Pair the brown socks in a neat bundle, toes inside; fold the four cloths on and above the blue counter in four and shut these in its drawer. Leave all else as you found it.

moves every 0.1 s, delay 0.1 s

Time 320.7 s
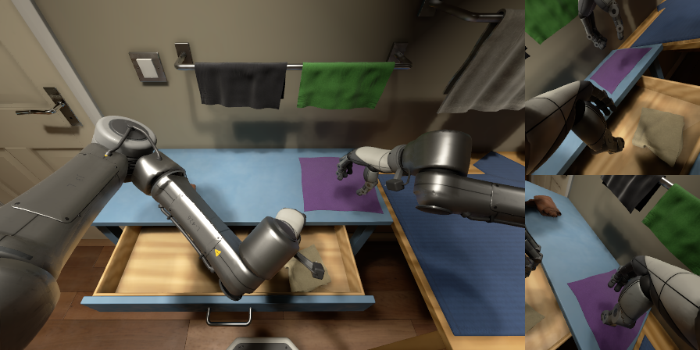C547 R563614349496600507450492586047t513519634i525582635m506583635r489583631e650563272 L521636316502600505464506407053t513484634i525414635m506414635r489413631e433570331 E500547

L502507496499485500500
L502509496499485500500t500501500e517516496
L502512495500485500500t500501500e519517495
L502514493500485501500r500501500e520513496
L502518493499485501500e522508496
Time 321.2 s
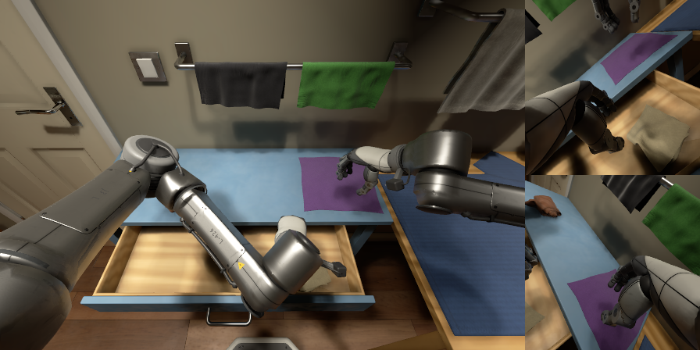C547 R563614349496600507450492586047t513519634i525582635m506583635r489583631e650563272 L522641314501600504492504400052t513483634i525415635m506415635r489414631e442580329 E500547

L502519493499485500500e522506496
L502520493499486500500e517513494
L501521493500487500500e513520491
L501520494500488500500e510521490
L501520494499490500500
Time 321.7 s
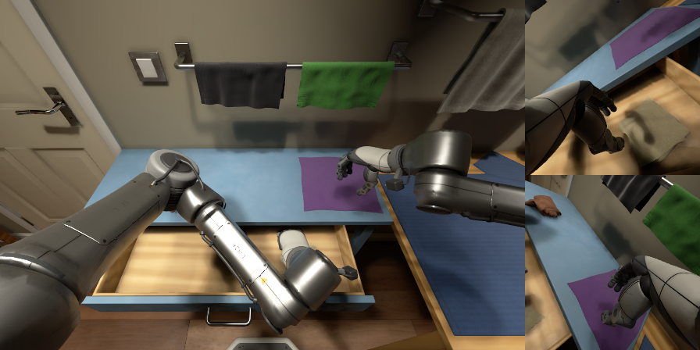C547 R563614349496600507450492586047t513519634i525582635m506583635r489583631e650563272 L524652311499600502518502402052t513483634i525415635m506415635r489415631e452587326 E500547

L501518495499493500500
L500516497500495500500
L499514498500496500500
L499513499
L499513499500499499500
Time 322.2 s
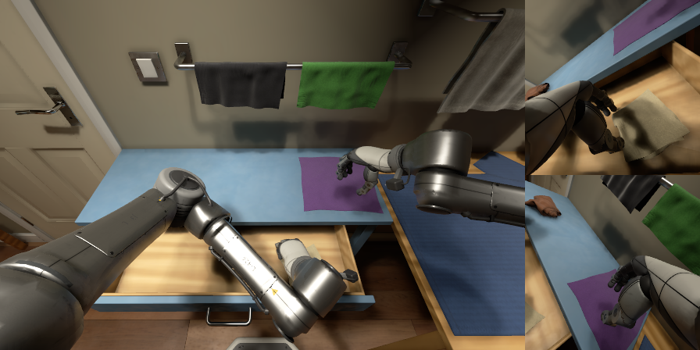C547 R563614349496600507450492586047t513519634i525582635m506583635r489583631e650563272 L524661310499600501530501404052t513483634i525415635m506415635r489415631e454595321 E500547

L499512499501499499500e501503498
L499512499501499500500
L499511499500499500500
L499510499
L499508499
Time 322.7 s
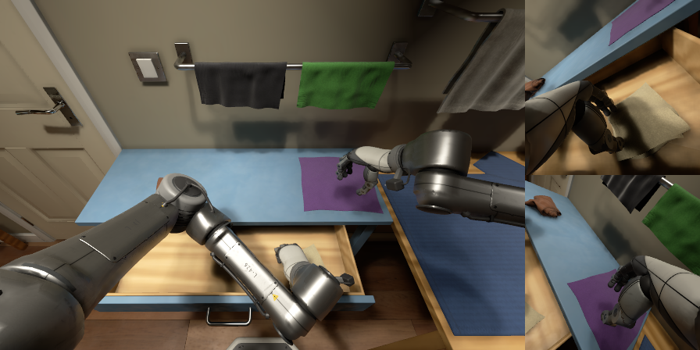C547 R562614349496600507450491586047t513519634i525582635m506583635r489583631e650563272 L524668310499600501531502405052t513483634i525415635m506415635r489415631e455598320 E500547

L499506499
L499504499500499500500
L499502499t500499500
L499502499500500500500
Lm500501500
hold
